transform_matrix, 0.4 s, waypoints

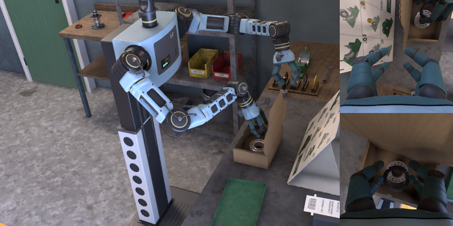R 510 17 118, 41 13 -90, 30 -95 -1, 49, tips 19 -32 131, 19 33 131, -19 37 131, -19 -37 131. L 574 176 261, 25 -31 -92, -97 -5 -25, 33, tips 19 25 131, 19 -24 131, -19 -24 131, -19 25 131. Base. Camera 908 -1331 1160, -44 71 -55, 88 45 -13
right matrix: 0.864 0.300 0.405 0.510 0.268 -0.954 0.134 0.017 0.427 -0.007 -0.904 0.118; gripper: 0.049; thumb: 0.019 -0.032 0.131; index: 0.019 0.033 0.131; middle: -0.019 0.037 0.131; ring: -0.019 -0.037 0.131
left matrix: -0.030 -0.968 0.249 0.574 -0.951 -0.049 -0.306 0.176 0.308 -0.246 -0.919 0.261; gripper: 0.033; thumb: 0.019 0.025 0.131; index: 0.019 -0.024 0.131; middle: -0.019 -0.024 0.131; ring: -0.019 0.025 0.131
base: 0.000 0.000 0.000

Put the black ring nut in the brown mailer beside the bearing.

right matrix: 0.864 0.300 0.405 0.511 0.273 -0.954 0.122 0.016 0.423 0.005 -0.906 0.083; gripper: 0.050; thumb: 0.019 -0.033 0.131; index: 0.019 0.033 0.132; middle: -0.019 -0.001 0.119; ring: -0.019 0.001 0.119
left matrix: -0.030 -0.968 0.249 0.574 -0.951 -0.049 -0.305 0.176 0.307 -0.246 -0.919 0.261; thumb: 0.019 0.024 0.130; ring: -0.019 0.024 0.131
